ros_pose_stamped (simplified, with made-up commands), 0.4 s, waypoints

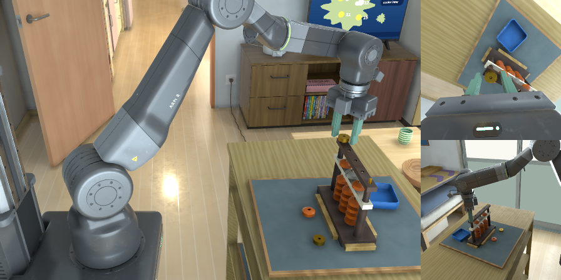R 636 239 1005, 0 0 -100, 65 -76 0, 44. Base. Camera 285 -685 1534, 1 86 -51, 100 -1 0
pose: {position: {x: 0.6355, y: 0.2393, z: 1.0046}, orientation: {x: 0.939, y: 0.345, z: -0.002, w: 0.001}}
gripper: {position: 0.0435}
base: {forward: 0.0000, left: 0.0000, turn_left: 0.000}

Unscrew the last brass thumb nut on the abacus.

pose: {position: {x: 0.6344, y: 0.2393, z: 1.0030}, orientation: {x: 0.939, y: 0.345, z: -0.002, w: 0.001}}
gripper: {position: 0.0035}
base: {forward: -0.0002, left: 0.0000, turn_left: 0.000}
